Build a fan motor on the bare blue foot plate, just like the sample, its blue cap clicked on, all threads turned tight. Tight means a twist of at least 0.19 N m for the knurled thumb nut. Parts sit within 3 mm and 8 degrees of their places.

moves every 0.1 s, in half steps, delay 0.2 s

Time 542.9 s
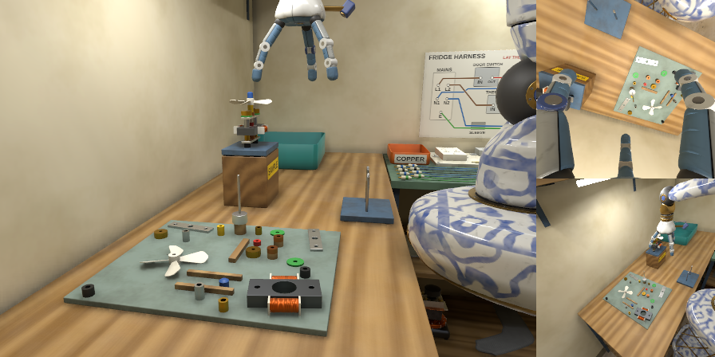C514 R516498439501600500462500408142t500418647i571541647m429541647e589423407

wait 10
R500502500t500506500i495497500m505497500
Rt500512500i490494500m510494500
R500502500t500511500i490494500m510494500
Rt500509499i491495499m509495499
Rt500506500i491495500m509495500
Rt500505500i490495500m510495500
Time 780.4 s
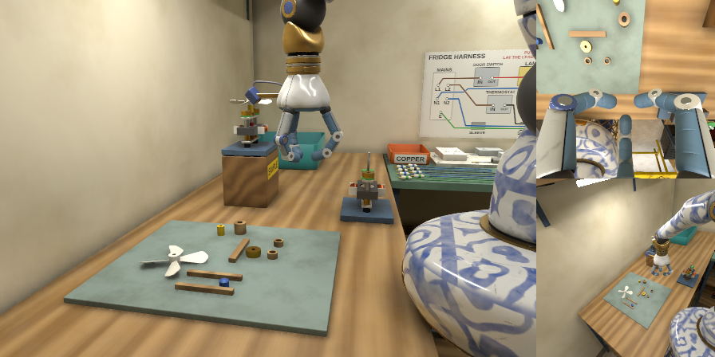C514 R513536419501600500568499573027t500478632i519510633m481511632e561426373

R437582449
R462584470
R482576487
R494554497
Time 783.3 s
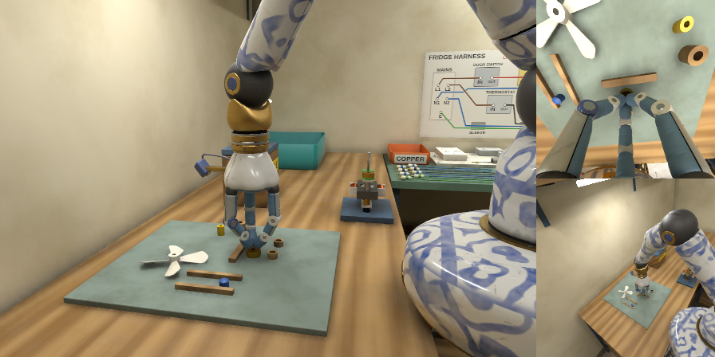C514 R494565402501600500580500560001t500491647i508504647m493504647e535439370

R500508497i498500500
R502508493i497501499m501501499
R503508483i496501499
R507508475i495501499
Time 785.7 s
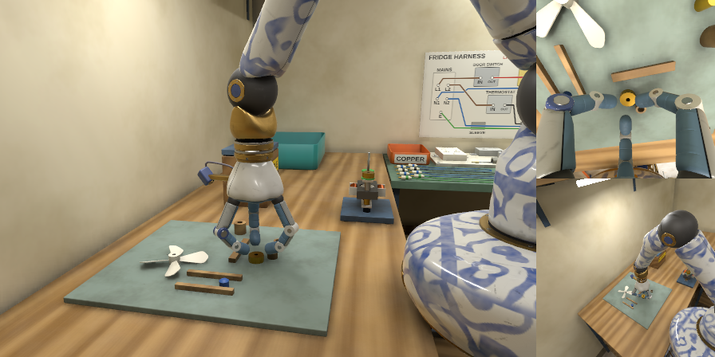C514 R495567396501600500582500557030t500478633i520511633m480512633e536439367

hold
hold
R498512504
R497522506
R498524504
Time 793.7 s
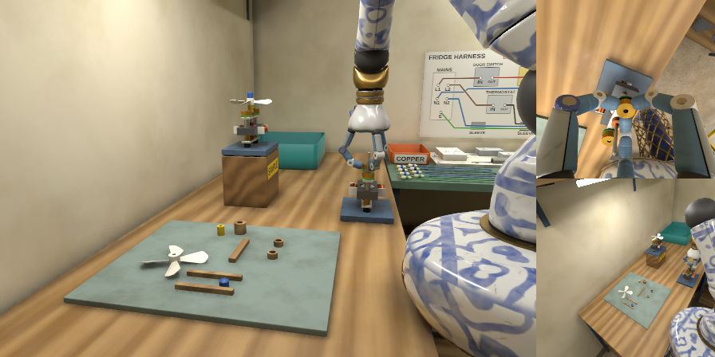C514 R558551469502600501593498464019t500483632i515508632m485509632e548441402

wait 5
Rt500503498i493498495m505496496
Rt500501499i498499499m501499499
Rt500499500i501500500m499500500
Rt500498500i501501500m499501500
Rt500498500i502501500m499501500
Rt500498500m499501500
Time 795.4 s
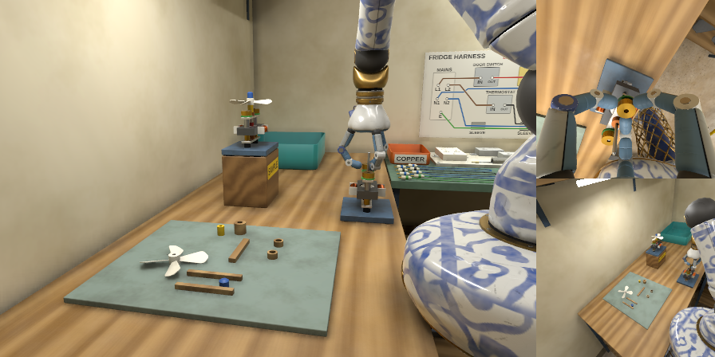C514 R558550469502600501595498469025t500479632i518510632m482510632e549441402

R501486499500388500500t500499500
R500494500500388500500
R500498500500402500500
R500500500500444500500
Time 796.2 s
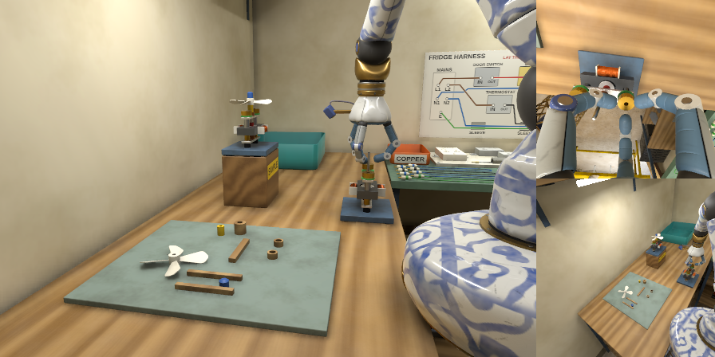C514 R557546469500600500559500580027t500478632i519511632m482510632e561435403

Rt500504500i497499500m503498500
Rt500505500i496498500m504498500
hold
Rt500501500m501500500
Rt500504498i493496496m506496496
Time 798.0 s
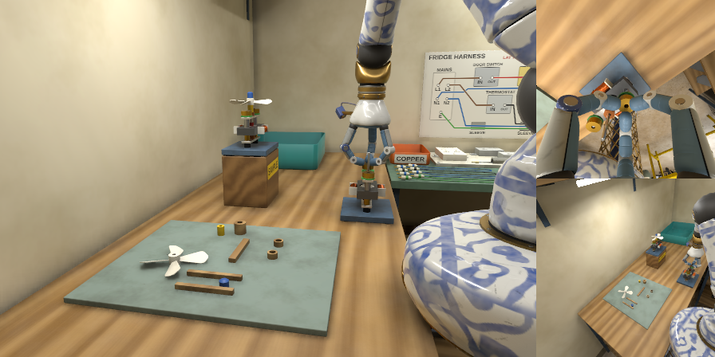C514 R557548469500600500600500500014t500484633i514507631m487507631e554438402

R501488499501424499500i500502502
R501490499501392499500m499500501
R500496500499386499500i500500499m500499499
R501500501499386499500
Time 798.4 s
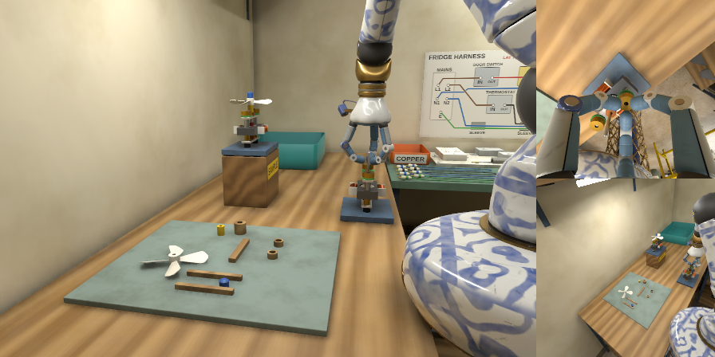C514 R558547469500600500599500514015t500485633i514508633m486508634e554438402

R500504500500402500500i500499499
R500510500500446500500
R500514500500498500500
R500510500500556500500
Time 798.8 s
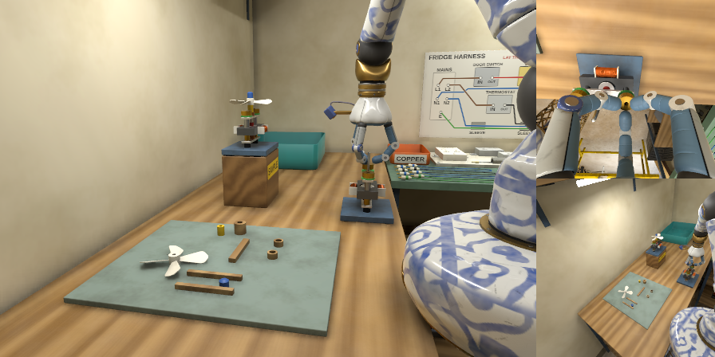C514 R557547469500600500562500579014t500485633i513508632m487507633e560436403

R499506499499596501500
R497506500499612501500t500499501
R497506500500616500500
R499506499500616500500i499501501
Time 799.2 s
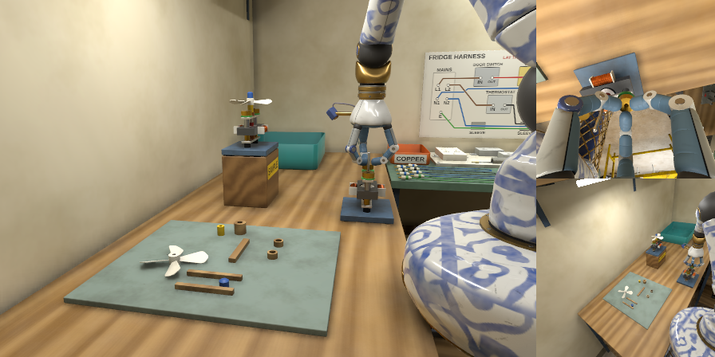C514 R558548469500600500585500552013t500485632i514507632m487507632e558437403

R500502500500586500500
R500494500500502500500t500499502i499502502m498500502
R500488500500424500500
R501490499500394500500t500499500m499500500
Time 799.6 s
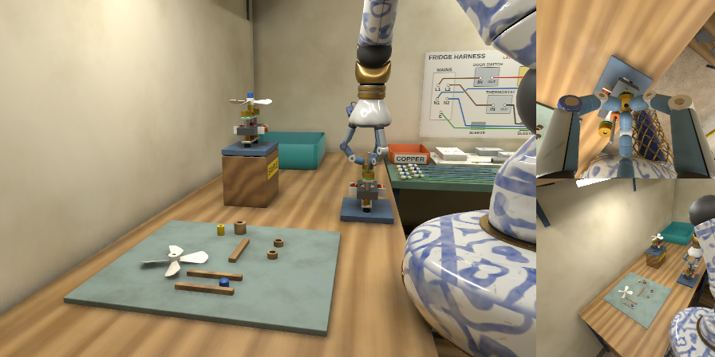C514 R557548469500600500598500479014t500485632i513507632m487507632e551439402

R500496500501388499500t500500499i500499499m500500499
R500500500501388499500m501500499
R500504500500402500500
R500510500500444500500
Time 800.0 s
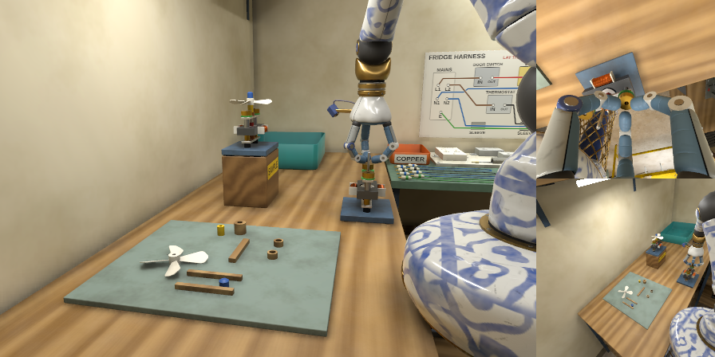C514 R557546469500600500584500555015t500484633i513508633m486507633e558436402

R500514500500496500500
R500510500499556501500
R500506500499598501500
R500506500500614500500t500500501i500501501m499500501
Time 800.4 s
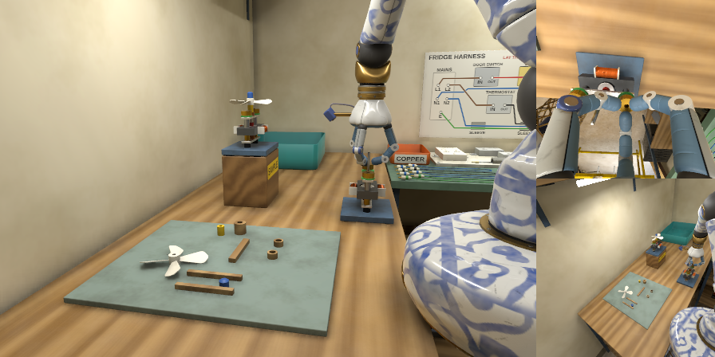C514 R557548469500600500567500575014t500485632i513507632m487508632e560436404

R500506500500616500500
R500506500499616501500m499500502
R500502500500588500500t500500502i501502502m498500502
R500494500499502499500
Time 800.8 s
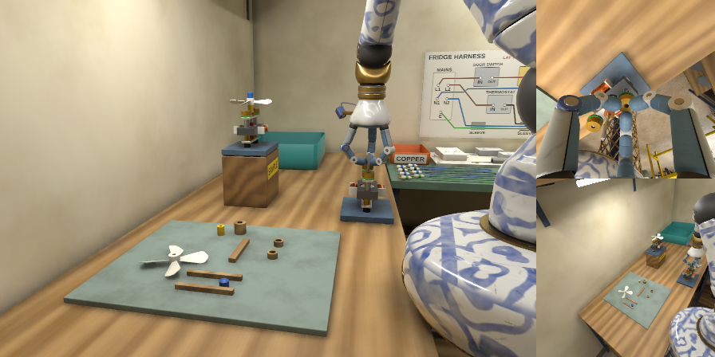C514 R557548469500600500600500501013t500485632i513507632m488508632e554438402

R501488499499424499500
R501490499500394500500
R500496500501388501500t500500499i500500499m500500499
R500500500501386499500m501500499
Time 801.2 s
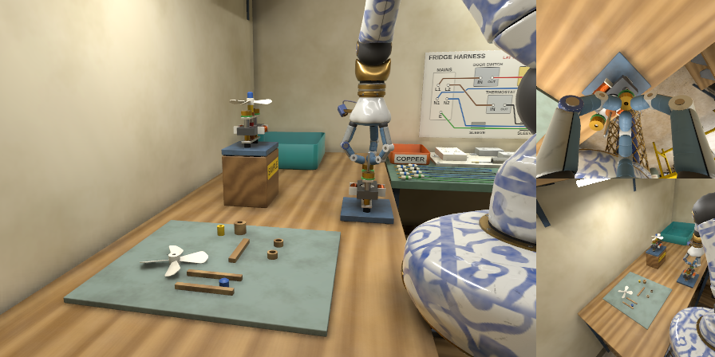C514 R558547469500600500599500514015t500485634i514508633m486508633e554438402

R501504501501402499500
R500510500500444500500i500499500
R499514501499498501500
R500508500499556501500
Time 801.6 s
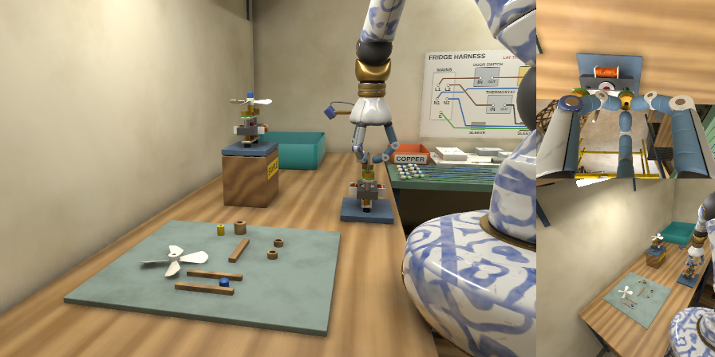C514 R558547469500600500562500579015t500485633i513508632m487508633e560435403

R499506499500596500500
R499506499500612500500t500499501m499500501
R499506499500616500500i500501501
R499506499499616501500
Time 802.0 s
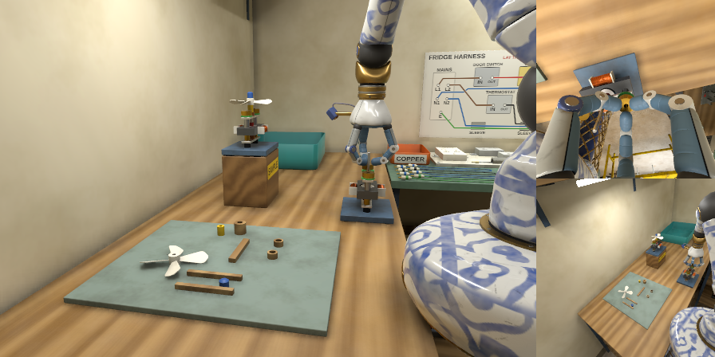C514 R558548469500600500590500543013t500486632i514507632m488508632e558437403

R499506499499602501500i499502502
R499506499500560500500t500498502m498500502
hold
Ri499503502m498500502
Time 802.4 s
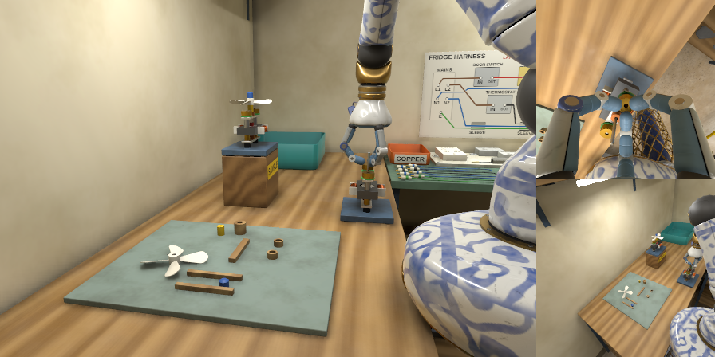C514 R558548469500600500595500468013t500485632i514506632m488508632e551439402

R499506499
R499502499499488499500
R499494499499444499500t500498502m498500502
R501490499500406500500m498500502
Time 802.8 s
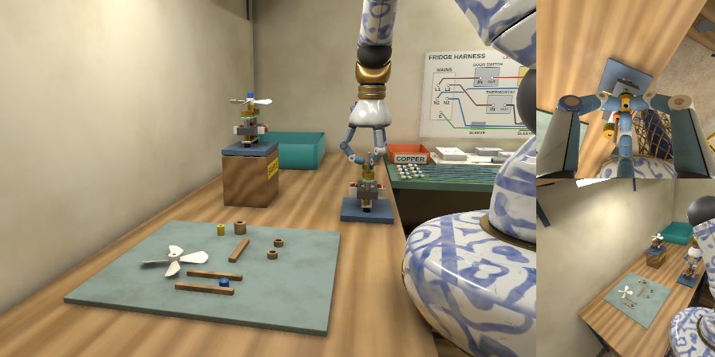C514 R558548469500600500594500467013t500485632i513507632m487507632e550439402

R503490500500390500500m499500500
R500496500500386500500t500501499i501499499m501500499
R500502500500388500500i501498499
R500504500500402500500
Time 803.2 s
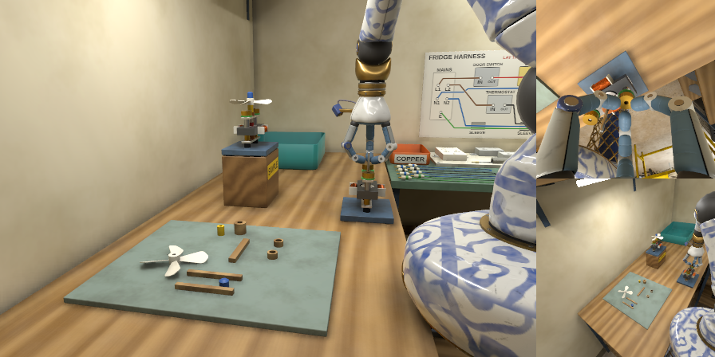C514 R558546469500600500593500536016t500484634i512509634m486507634e556437402

R500510500500444500500
R500514500500498500500
R500510500500556500500
R500508500499598501500
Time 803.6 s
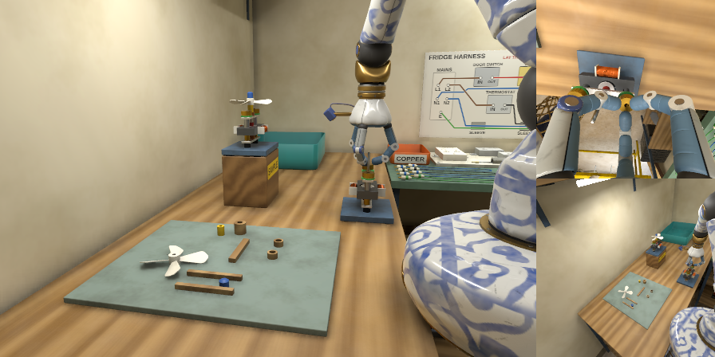C514 R557548469500600500560500580014t500485632i513507632m487507632e561436404

R499508501499614501500
R500506500500616500500e458516493
R499506499500616500500i500502501
R499504499500586500500
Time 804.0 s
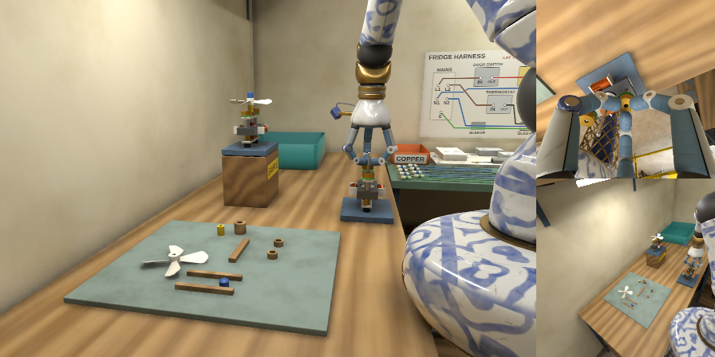C514 R558548469500600500598500522013t500485632i513506632m487507632e556437403

R500494500500502500500m498500502
R500488500500424500500t500499502i499502502
R500490500500394500500t500499501i500501501m499500501
R500496500501388499500i500499500
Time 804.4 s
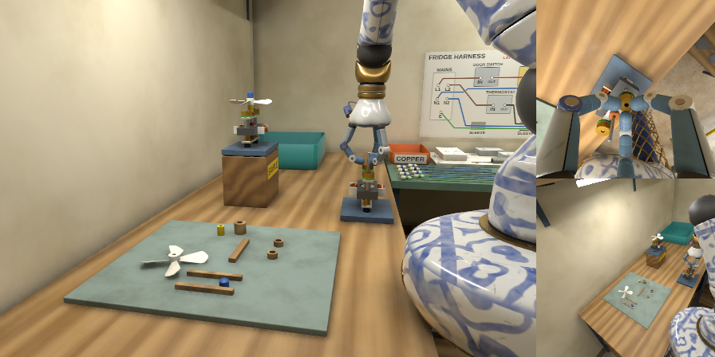C514 R557547469500600500600500494014t500485633i513508632m487507633e551439402

R500500500501388499500t500500499m501500499
R500504500500400500500
R501512501500444500500
R501514501500498500500
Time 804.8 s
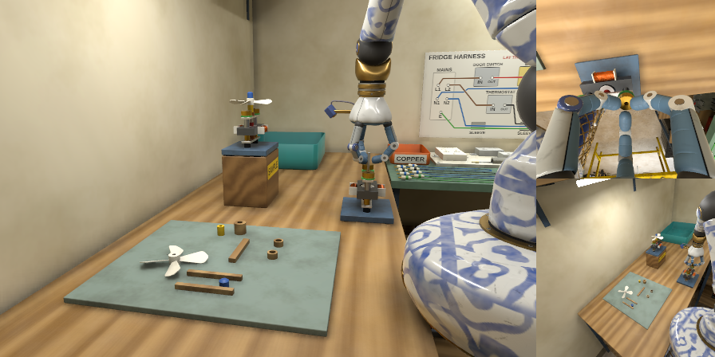C514 R557547469500600500571500570015t500484633i513508633m486507633e558436402

R499508499500556500500
R499506499499596501500
R499506499499612501500i500501501m499500501
R499506499499616501500
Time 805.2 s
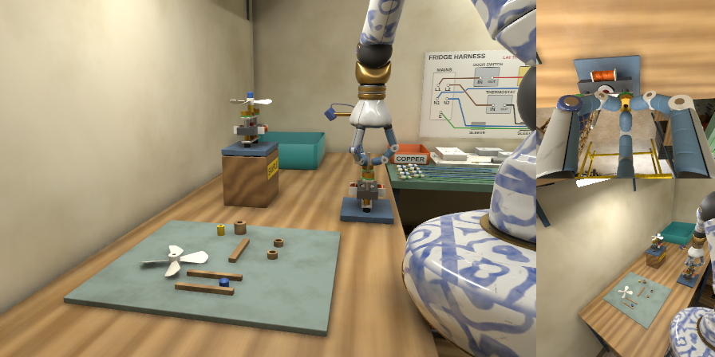C514 R558548469500600500579500561014t500485632i513507632m488508632e559436403

R499506499499616501500t500500501
R499504499499588499500t500499502m498500502
R499494499499502499500i500502502
R500488500500424500500
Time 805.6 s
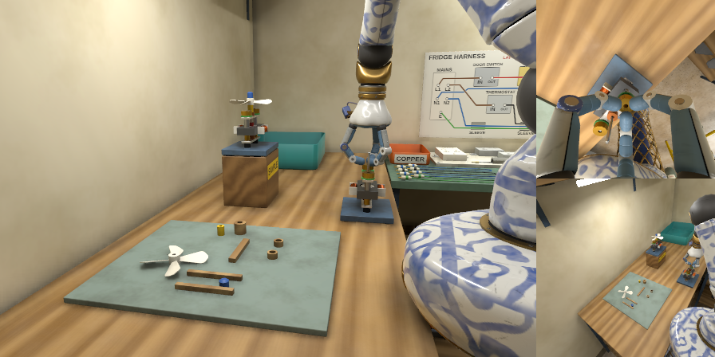C514 R558548469500600500598500483013t500485632i513507632m488508632e552439402

R503490500501394499500i500501500
R501496499501388499500t500500499i500499499m500500499
R500500500500388500500
R500504500500402500500
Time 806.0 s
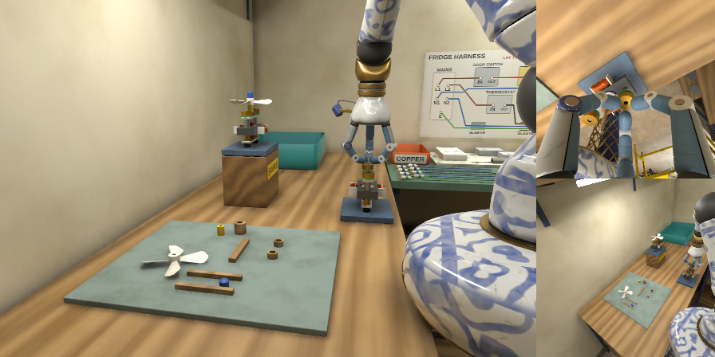C514 R558547469501600500594499535015t500484634i513508633m486508633e555437402

R500512500500444500500
R500514500500496500500
R499508501499556501500
R500506500499598501500t500500501m500500501
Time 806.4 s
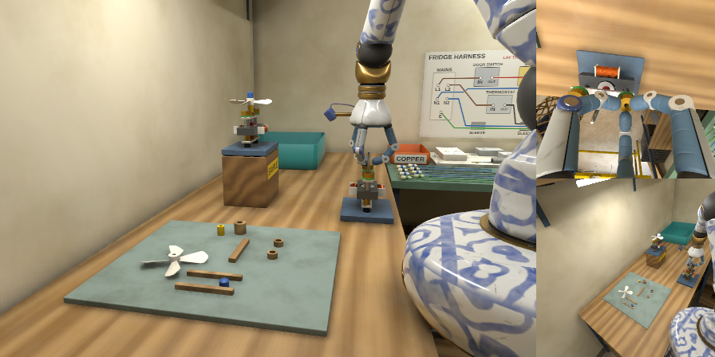C514 R558548469500600500560500580015t500485632i513507632m486507632e560436404

R500506500500612500500i500501501
R499506499500616500500i499501500
R499506499499618501500t500502499i496499498m503498498
R500502500500588500500t500503498i494498497m505497497
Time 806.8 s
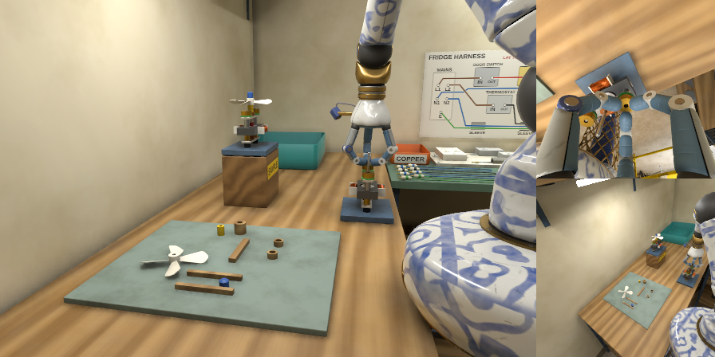C514 R558548469500600500597500523014t500485632i513507632m487508632e555437403

R500494500500502500500m504497498
R500486500500424500500t500498502i502502502m497501502
R501488501501392499500
R500496500501388499500
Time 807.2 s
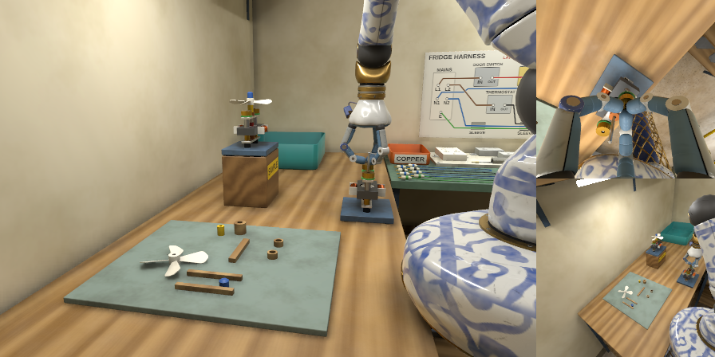C514 R557548469500600500600500494005t500488630i509505629m491505629e551439402

R500500500500388500500
R500504500500402500500i501500501
R500512500500444500500
R500514500500496500500
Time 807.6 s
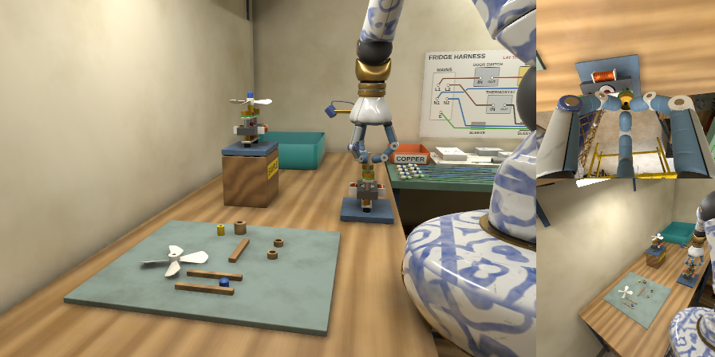C514 R558547469500600500571500570014t500485633i512508632m487507632e559436403

R500508500500554500500
R500506500500598500500
R500506500499614501500m500500501
R500506500499616501500t500499501i500501501
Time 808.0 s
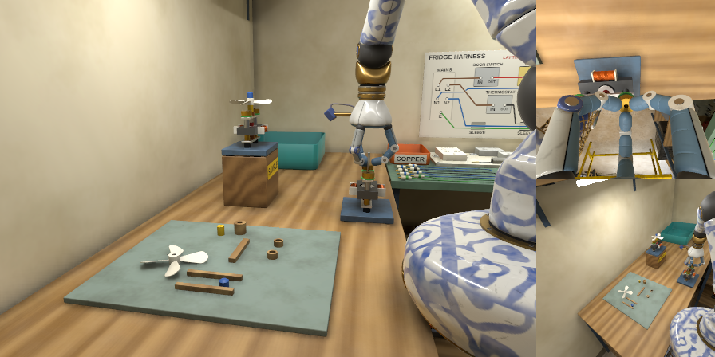C514 R557548469500600500579500561013t500485632i513507632m487508632e559436404

R500506500497616500500i500502501e455520493
R499506499499602499500m499500502
R499506499500558500500t500499502
R499506499500520500500t500498502i501503502m498500502
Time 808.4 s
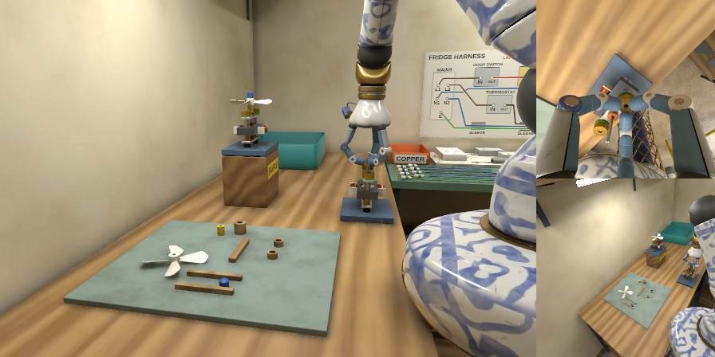C514 R558548469500600500600500490013t500485632i513506632m488507632e551439402

hold
hold
Rm497500502
R500502500500488500500
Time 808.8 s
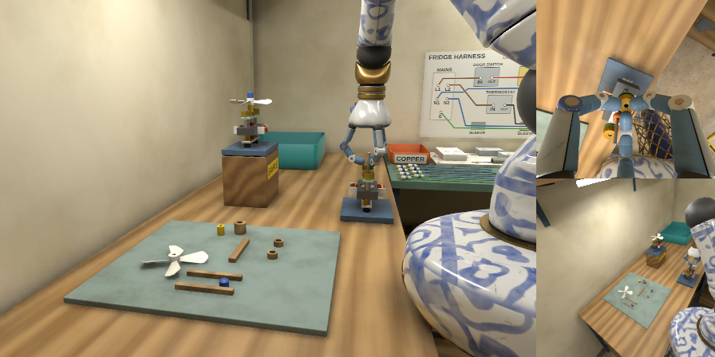C514 R557548469500600500594500465013t500486632i513507632m488508632e548440402

R501494499500444500500i501503503m497500503
R501490499500406500500t500498502
R500490500500392500500i500500501m499500500
R500496500501388499500t500501500i500499499m501500499
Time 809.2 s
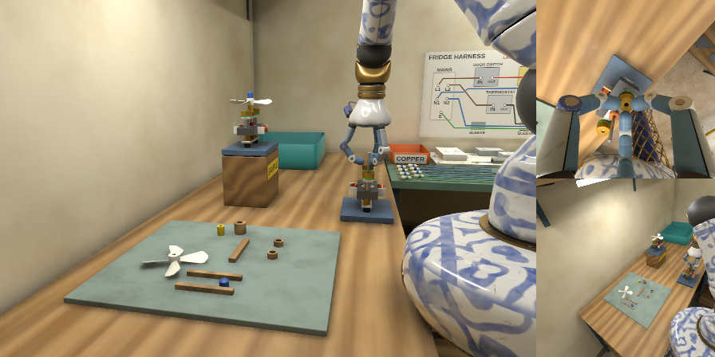C514 R558548469500600500600500494016t500484633i514509634m486508634e550439402

R500502500501386499500t500501499i499498498m501500498
R501504501500402500500m501500499
R500510500500444500500
R500514500500498500500
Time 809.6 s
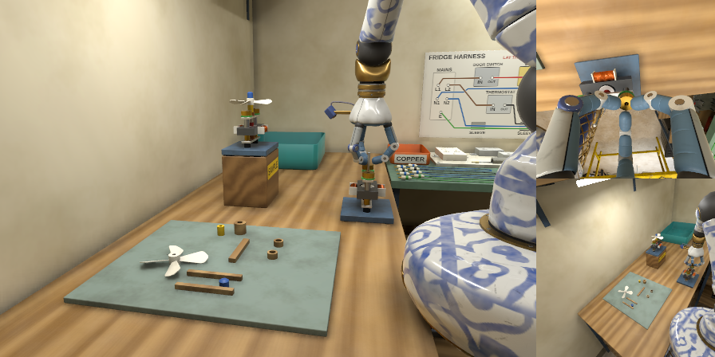C514 R557547469500600500571500570015t500484633i513508633m486508633e558436402

R500510500499556501500
R500508500499598501500
R500508500500612500500
R499508499500616500500i500501501
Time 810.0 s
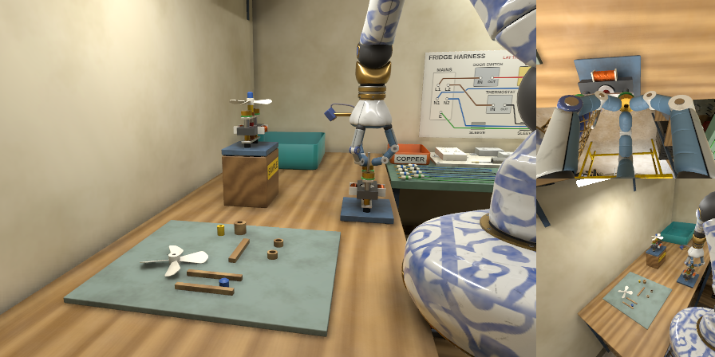C514 R558548469500600500579500561014t500485632i513507632m487508632e558437404

R499508499499616501500
R500504500499588501500m499500502
R500494500499502499500t500499502i500502502
R500488500501424499500
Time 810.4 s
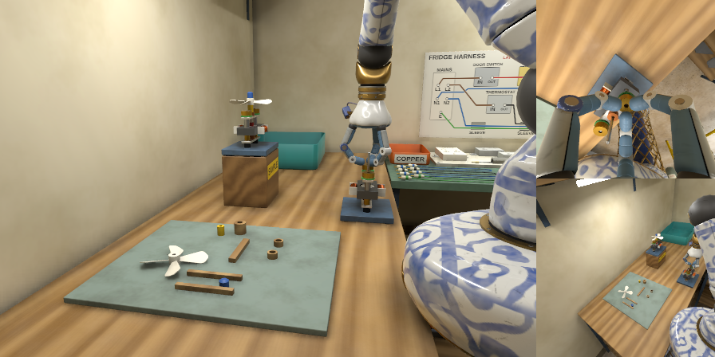C514 R558548469499600500598501482013t500485632i513507632m488508632e551439402

R500490500501392499500i500501501
R501496499500388500500t500500499i500499499m500500499
R500502500500388500500i500499499
R501504501500402500500
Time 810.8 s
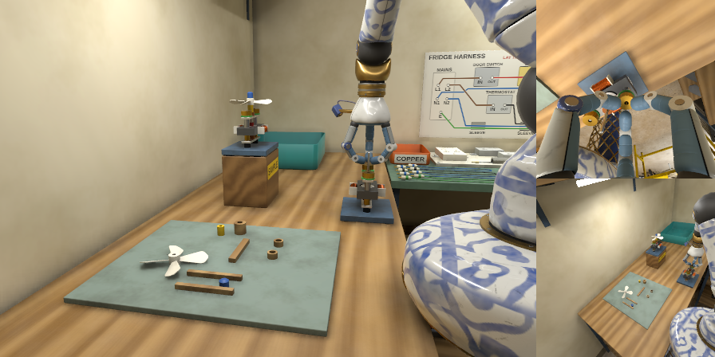C514 R557547469500600500594500535015t500484634i513509633m487508633e554437402

R500510500500444500500
R500514500500496500500
R500510500500556500500
R500508500500598500500t500500501
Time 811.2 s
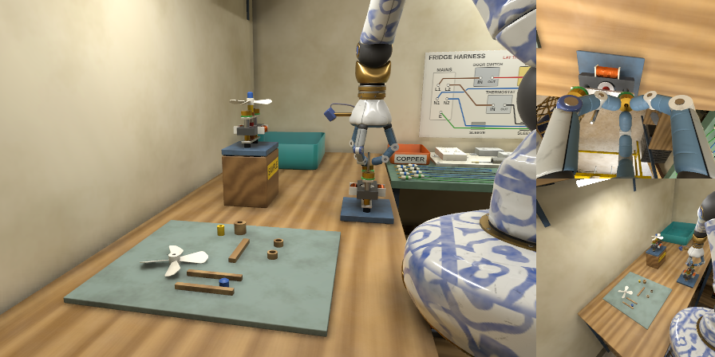C514 R558548469500600500560500580014t500484632i513508632m487507632e560436404

R500506500499612501500
R500506500499616501500
R499506499500616500500i499501502m499500502
R499504499500588500500t500500502
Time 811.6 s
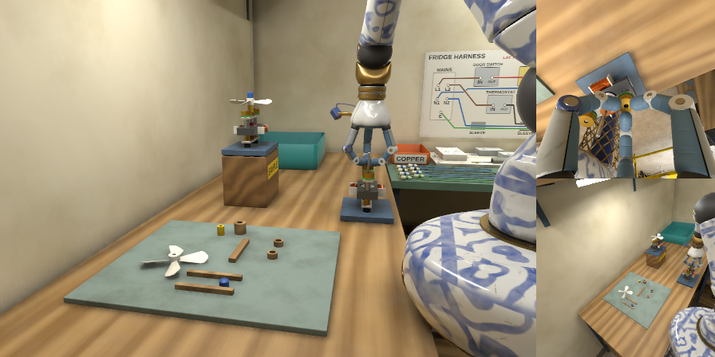C514 R558548469499600500597501522014t500485632i514507632m487508631e555438403

R500494500499502499500
R500488500499424499500i499502502
R500490500500392500500i500501500
R501496499500388500500t500500499i500500499m500500499
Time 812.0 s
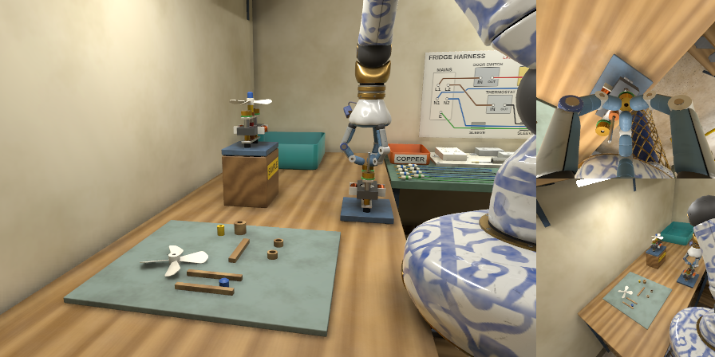C514 R557548469500600500600500494014t500485633i513508633m487507633e551439402

R500502500500388500500
R500504500501402501500
R500510500501444501500
R500514500500496500500
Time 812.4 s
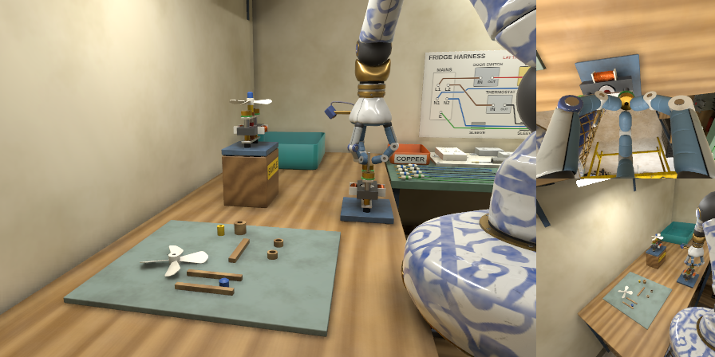C514 R557547469500600500571500570014t500485633i513508633m487507632e558436403

R499510501500554500500
R500506500500598500500
R500506500499614501500m500500501
R499506499499616501500i501501501e458518493
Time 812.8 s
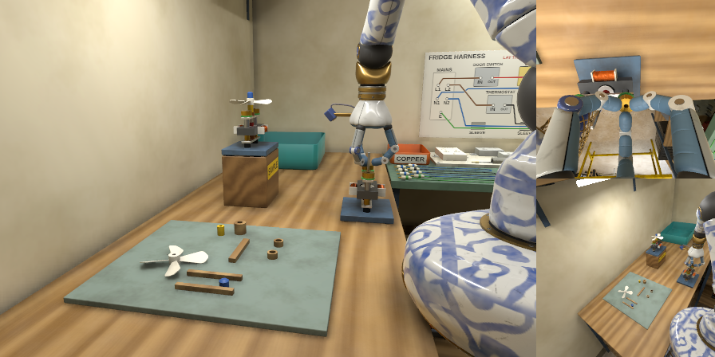C514 R558548469500600500579500561013t500485632i513507632m487507632e558436404

R499506499499616499500t500499502i501501502m499500502
R499502499499586499500
R500494500500500500500t500498502
R500488500500424500500i500502502
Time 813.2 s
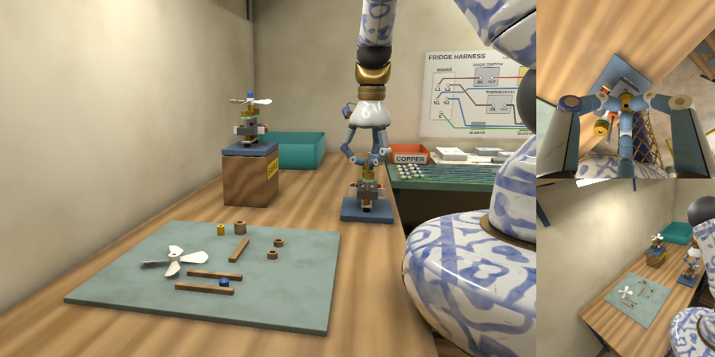C514 R558548469500600500598500482013t500486632i513507632m488508632e550440402

R500490500500394500500t500499500i500501500
R500496500501388499500t500500499
R501500501501388499500t500501499i500499499m500500499
R501504501500402500500
